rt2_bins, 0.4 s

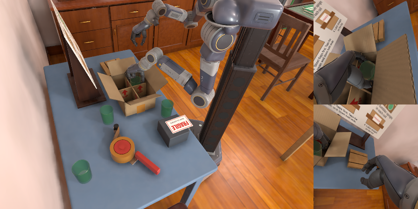R 459 -166 193, 0 0 -100, 97 26 0, 18, tips 15 31 124, 24 64 126, 6 63 125, -10 40 66, -21 39 60. L 430 60 88, 1 3 -100, -94 33 0, 64, tips 15 -6 125, 24 -86 126, 6 -85 126, -10 -42 56, -22 -42 51. Base. Camera 223 934 825, 6 -69 -72, -99 -15 7

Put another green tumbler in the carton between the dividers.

0 128 128 128 128 128 128 208 128 128 128 128 128 128 128 128 128 128 128 128 128 128 128 128 129 192 128 128 128 33 128 136 128 128 120 128 128 119 128 128 130 133 128 130 132 128 128 128
